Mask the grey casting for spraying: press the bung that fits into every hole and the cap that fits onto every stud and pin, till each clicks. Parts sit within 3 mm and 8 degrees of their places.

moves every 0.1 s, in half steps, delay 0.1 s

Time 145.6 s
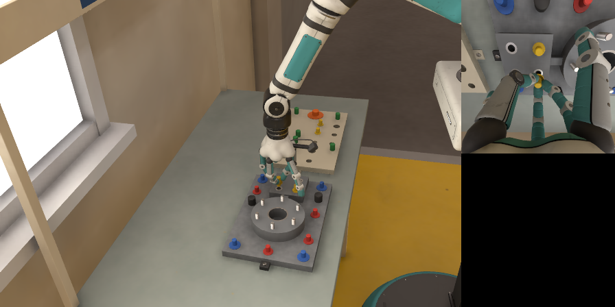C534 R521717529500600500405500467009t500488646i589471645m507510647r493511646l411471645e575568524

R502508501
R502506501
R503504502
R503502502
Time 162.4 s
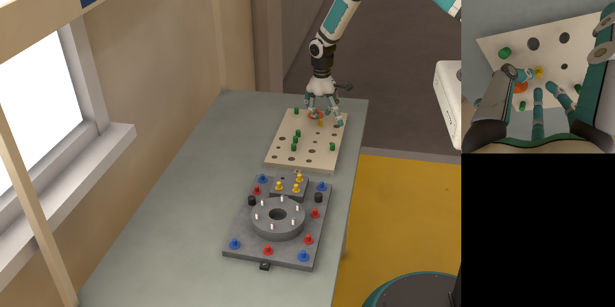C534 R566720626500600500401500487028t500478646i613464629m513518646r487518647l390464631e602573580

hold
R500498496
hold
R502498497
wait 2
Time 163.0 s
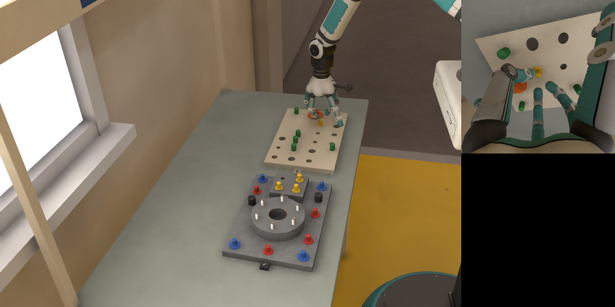C534 R566720625500600500401500487028t500478646i613464629m513518646r487518647l390464631e602573580

R501512498t500501500m499499500r501498500l498499498
R501526498t500504500m497496500r503496500
R501530498r503496500
R503522499t500504500m497496500r503496500
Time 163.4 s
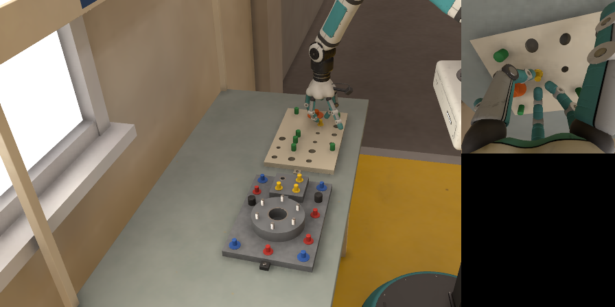C534 R566724625500600500401500487022t500481646i613464629m511515647r489515647l390464632e601577581

R504516497t500504501m497496500r503496500
R501508498t500504501m497496500r503496500
R501504498t500505500m497496500r503495500
R501500498t500506500m497496500r504495500
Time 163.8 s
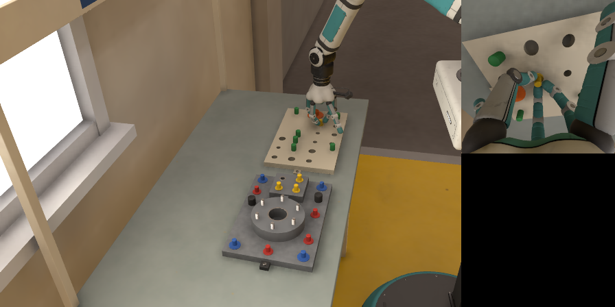C534 R566727625500600500401500487012t500485647i613464629m508511647r492511647l390464631e600579582

Rt500506500m497496500r504495500
Rt500502499m499499499r502498498
Rt500505496i498500502m497496497r503495496l499500499
R502496497t500508494i494502505m495494495r505493494l502501502
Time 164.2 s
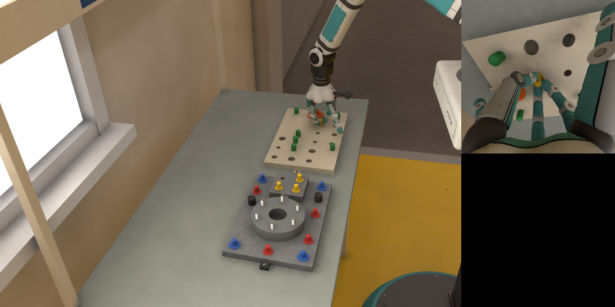C534 R566727625500600500401500487009t500487648i613464629m508510647r493509648l390464632e600579582

R501488498l505502505
R503478499i494502505l507502505
R502468497i494502505l507502505
R494450485i494502505l506502505
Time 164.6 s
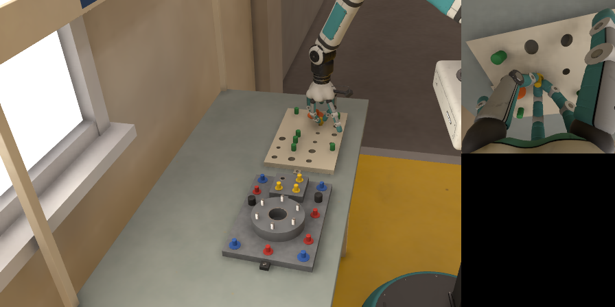C534 R566723625500600500401500487007t500487646i606466635m507509646r493509647l397467637e601575580

R485434469500498500500i494502504l506502504
R472436443500496500500i494502504l506502504
R464452418500494500500i494502504l504501502
R457472405500494500500i493502504l504501502
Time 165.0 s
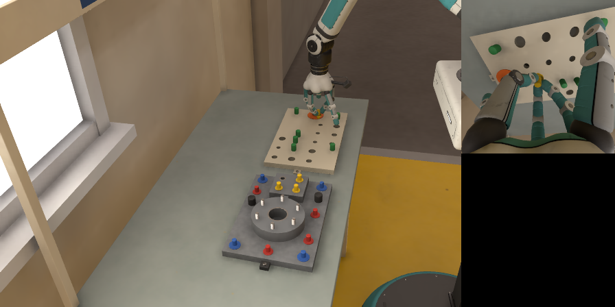C534 R561711614500600501401500484007t500488646i598468641m507509646r493509647l403469642e600564571

R454484403498494499500
R453492400497494501500l504502502
R454496401499492502500i497501501l504502502
R454498401499492502500
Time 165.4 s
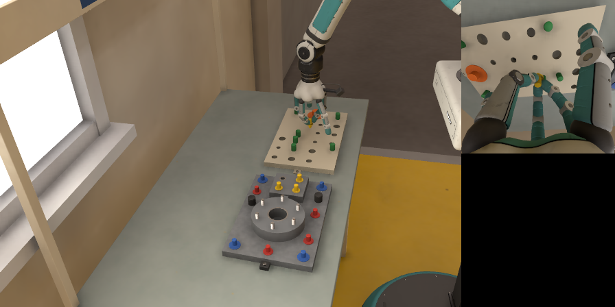C534 R550709592500600501402500479007t500488646i592470644m507509646r493509647l407470644e594560559

R454498401498494499500i497501501l504501502
R454500403500494500500
R454500403499494502500
R454498401497494501500
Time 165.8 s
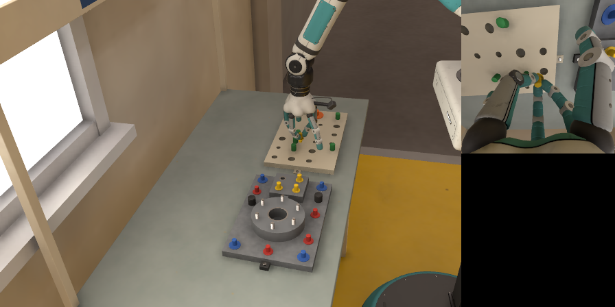C534 R539709571500600501403500475007t500488646i590471645m507509646r493509647l411471645e587559548

R454498403497494501500
R454502406499494502500
R459506410500494500500
R466508426500494500500
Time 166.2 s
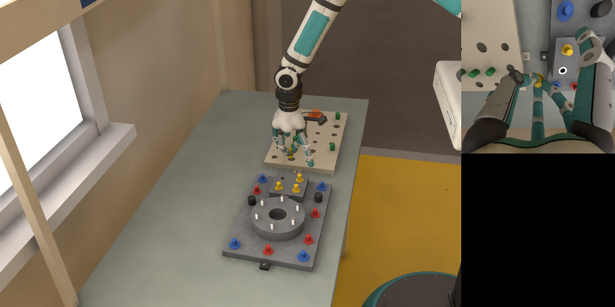C534 R529710550500600501405500470007t500488646i590471645m507509646r493509647l411471645e582561536

R475510442499494502500
R484512463497494501500
R492512482
R497506494
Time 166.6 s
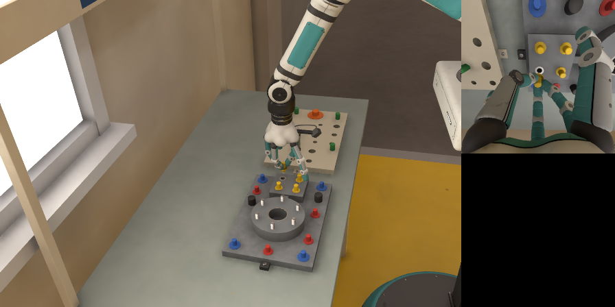C534 R525713541501600500406501467007t500488646i590471645m507509646r493509647l411471645e579564531

hold
hold
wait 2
R503500502
R504500505
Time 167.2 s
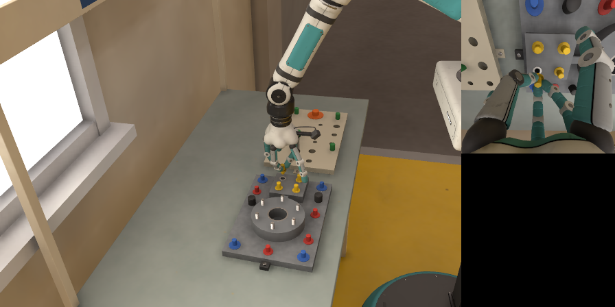C534 R524713540500600500406500467008t500487647i590471645m507509646r493509647l411471645e578564531

hold
hold
hold
R500506500502500501500
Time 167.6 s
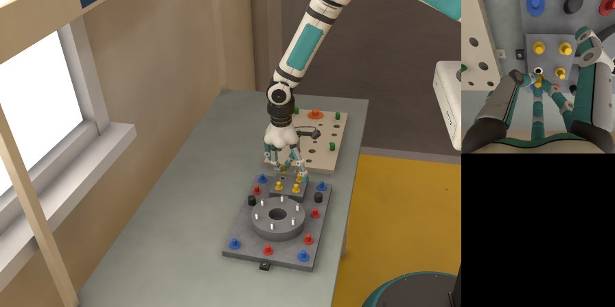C534 R525713541500600500406500467008t500487647i590471645m507509647r493509647l411471645e578564531

R499514502503500499500
R501518503
R502514501
R502512501
